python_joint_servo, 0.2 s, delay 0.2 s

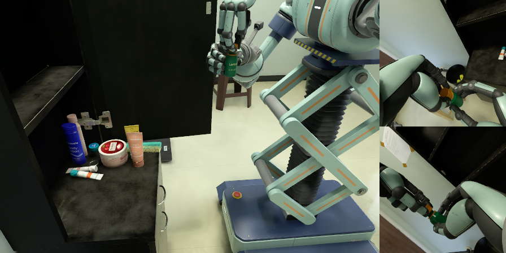R joints 30 6 -57 121 -2 -39 111, 421 210 367, 0 100 -3, 99 0 16, 19, tips 17 29 124, 21 64 124, 4 62 125, -12 59 121. L joints 127 49 -100 133 88 -108 121, 420 223 409, -1 0 -100, -72 -70 0, 13, tips 15 -30 124, 24 -59 126, 6 -58 126, -10 -43 55. Torso joints 278. Camera 557 781 540, -6 -85 -52, -100 7 0
right.servo_j([0.519, 0.102, -0.998, 2.106, -0.040, -0.680, 1.931])
right.gripper.move(0.019)
right.move_thumb(0.017, 0.029, 0.124)
right.move_index(0.021, 0.064, 0.124)
right.move_middle(0.004, 0.062, 0.125)
right.move_ring(-0.012, 0.059, 0.121)
left.servo_j([2.210, 0.853, -1.751, 2.316, 1.534, -1.883, 2.110])
left.gripper.move(0.013)
left.move_thumb(0.015, -0.030, 0.124)
left.move_index(0.024, -0.059, 0.126)
left.move_middle(0.006, -0.058, 0.126)
left.move_ring(-0.010, -0.043, 0.055)
torso.move(0.278)

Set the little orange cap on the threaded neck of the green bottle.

right.servo_j([0.521, 0.101, -0.997, 2.107, -0.039, -0.681, 1.932])
right.gripper.move(0.004)
right.move_thumb(0.018, 0.059, 0.113)
right.move_index(0.021, 0.050, 0.120)
right.move_middle(0.005, 0.051, 0.120)
right.move_ring(-0.012, 0.055, 0.119)
left.servo_j([2.172, 1.053, -1.682, 2.389, 1.432, -1.618, 1.534])
left.gripper.move(0.000)
left.move_thumb(0.017, -0.044, 0.120)
left.move_index(0.022, -0.051, 0.123)
left.move_middle(0.006, -0.053, 0.124)
left.move_ring(-0.010, -0.043, 0.056)
